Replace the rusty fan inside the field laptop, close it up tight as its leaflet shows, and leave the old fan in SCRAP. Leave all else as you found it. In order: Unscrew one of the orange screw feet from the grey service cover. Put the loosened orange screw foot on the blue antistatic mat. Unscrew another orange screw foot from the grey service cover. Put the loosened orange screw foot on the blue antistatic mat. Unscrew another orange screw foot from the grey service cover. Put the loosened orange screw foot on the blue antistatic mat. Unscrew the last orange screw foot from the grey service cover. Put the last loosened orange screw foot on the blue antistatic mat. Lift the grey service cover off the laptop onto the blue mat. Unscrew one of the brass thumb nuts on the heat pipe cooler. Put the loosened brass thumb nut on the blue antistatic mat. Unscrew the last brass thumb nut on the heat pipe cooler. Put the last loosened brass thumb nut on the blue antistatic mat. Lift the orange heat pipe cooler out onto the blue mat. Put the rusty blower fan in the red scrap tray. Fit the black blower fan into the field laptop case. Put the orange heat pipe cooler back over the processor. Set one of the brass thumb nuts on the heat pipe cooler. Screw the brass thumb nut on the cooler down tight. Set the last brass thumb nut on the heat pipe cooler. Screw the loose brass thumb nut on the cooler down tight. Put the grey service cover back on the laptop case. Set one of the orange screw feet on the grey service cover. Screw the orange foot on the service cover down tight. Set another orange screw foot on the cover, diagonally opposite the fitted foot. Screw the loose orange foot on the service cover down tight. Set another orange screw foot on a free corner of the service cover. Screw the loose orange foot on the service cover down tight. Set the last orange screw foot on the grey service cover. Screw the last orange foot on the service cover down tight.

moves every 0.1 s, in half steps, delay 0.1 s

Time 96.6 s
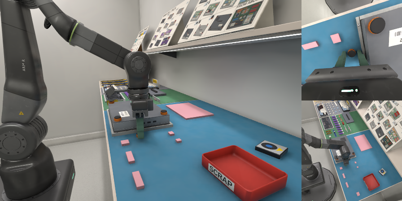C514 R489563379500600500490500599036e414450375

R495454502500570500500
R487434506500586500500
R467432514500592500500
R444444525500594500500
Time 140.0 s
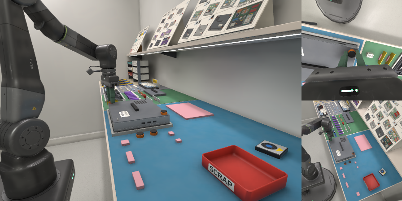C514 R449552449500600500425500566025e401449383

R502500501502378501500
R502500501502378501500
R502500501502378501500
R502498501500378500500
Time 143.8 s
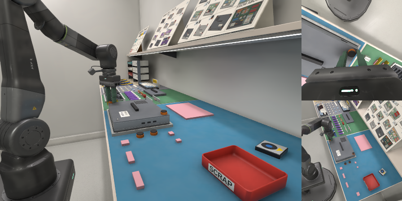C514 R449552449500600500439500579031e401449384

R500500500500622500500
R501500498500622500500
R499498497501622498500
R499498497501622498500
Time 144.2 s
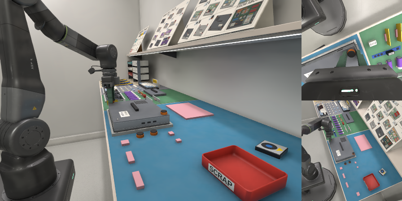C514 R449552449500600500524500597031e401449383

R501500498500622500500
R501500498500622500500
R500500500500622500500
R500498500501622498500
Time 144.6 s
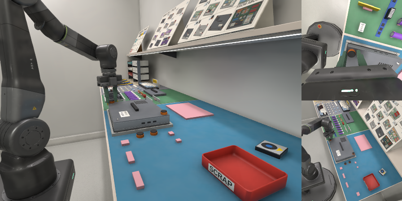C514 R449552449500600499591500542031e401449384

R501498498501614498500
R499498497502572501500
hold
R500500500500504500500
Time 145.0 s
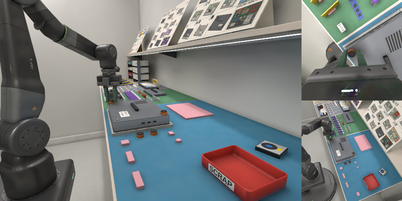C514 R449552449500600500598500478031e401449383

hold
hold
R501500498500494500489
R501500498500480500500
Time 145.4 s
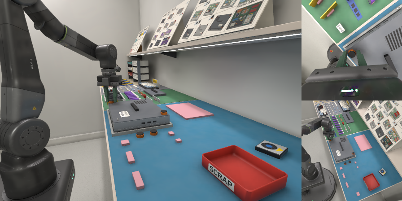C514 R449552449500600500598500478031e401449383

R501498498500440500500
R501498498500402500500
R500498500500382500500
R501500498500378500500
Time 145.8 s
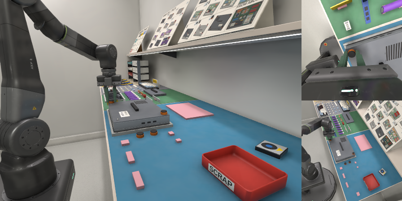C514 R449552449500600500596500529024e401449383

R501500498500378500500
R501500498500378500500
R502500501500378500500
R502498501500378500500
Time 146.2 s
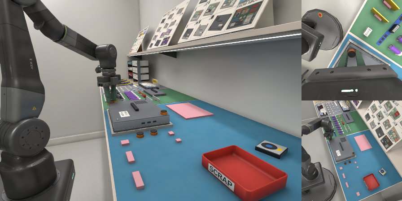C514 R449552449500600500537500593024e401449383

R502498501500378500500
R502498501500378500500
R502498501500378500500
R502498501500378500500
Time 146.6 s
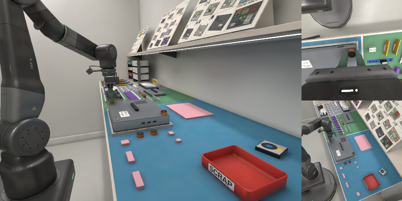C514 R449552449500600500450500587024e401449383

R502498501500378500500
R502498501500378500500
R502498501500378500500
R502498501502378501500
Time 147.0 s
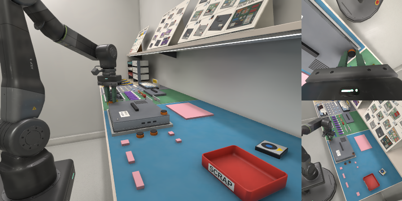C514 R449552449500600499401500516024e401449384

R502498501502378501500
R500498500500378500500
R500498500500378500500
R500498500502378501500
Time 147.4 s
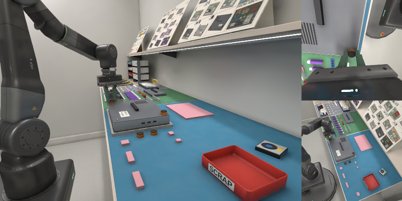C514 R449552449500600499426500433024e401449383

R500498500502378501500
R500498500500378500500
R500498500500378500500
R500498500500378500500
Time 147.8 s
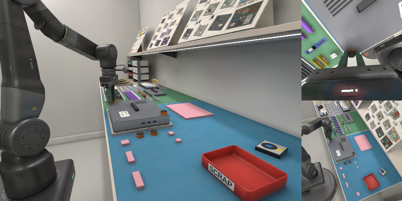C514 R449552449500600500506500400024e401449383

R500498500500378500500
R500498500502386501500
R500498500502426501500
R500498500500472500500
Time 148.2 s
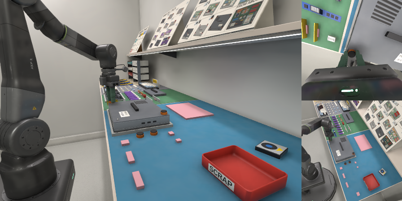C514 R449552449500600500578500438024e401449383

hold
hold
R500498500500506500510
R500498500500520500507
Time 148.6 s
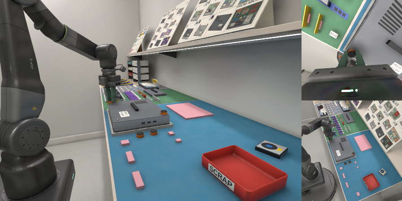C514 R449552449500600500581500442024e401449383

R500498500500560500500
R501500498500600500500
R501500498500618500500
R501500498500622500500
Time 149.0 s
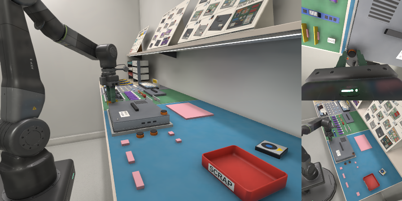C514 R449552449500600500542500409031e401449383

R500500500501622498500
R499500497500622500500
R499498497500622500500
R501498498500622500500
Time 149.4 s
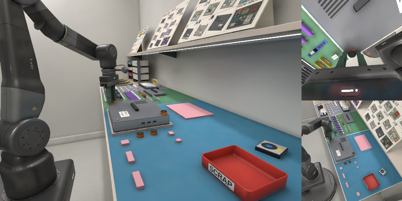C514 R449552449500600500455500411031e401449383

R500500500500622500500
R500500500500622500500
R500500500500622500500
R501498498500622500500
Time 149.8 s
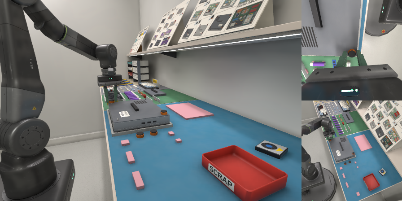C514 R449552450500600500402500479031e401449383

R501498498500622500500
R501498498500622500500
R498500499500622500500
R498500499500622500500
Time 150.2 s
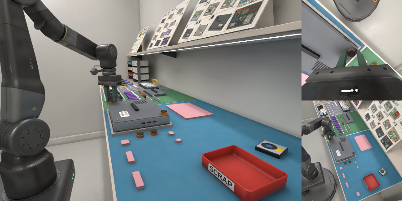C514 R449551449500600500423500563031e401449383

R501500498500622500500
R501500498500622500500
R501500498500622500500
R500498500500622500500
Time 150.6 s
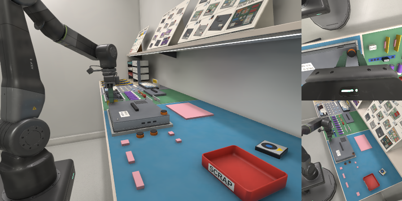C514 R449552449500600500501500600031e401449383

R500498500500622500500
R499500497501622498500
R499500497501622498500
R501498498500622500500
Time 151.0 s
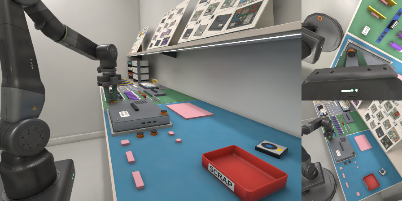C514 R449552449500600500579500561031e401449383

R500498500502622501500
R500500500500614500500
R501500498500572500500
hold
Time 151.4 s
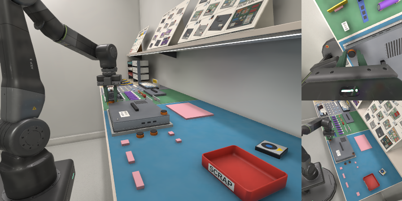C514 R449552450500600500599500483031e402449384

hold
hold
R498498499500494500489
R498498499501480498500
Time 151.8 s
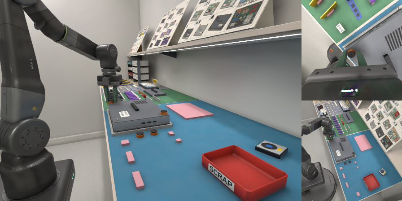C514 R449552449500600500598500480031e401449383

R500500500501442498500
R501500498500402500500
R501500498500382500500
R501500498500378500500
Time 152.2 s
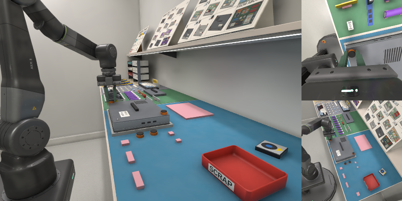C514 R449551450500600500592500540024e401449383

R501500498500378500500
R501500498500378500500
R503500499500378500500
R503500499498378499500
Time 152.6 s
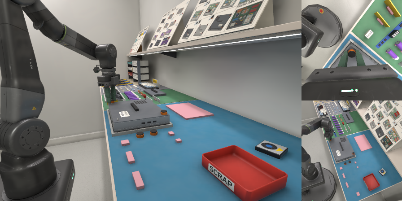C514 R449551449500600500526500597024e401449383

R502500501498378499500
R502500501500378500500
R502500501500378500500
R502500501500378500500
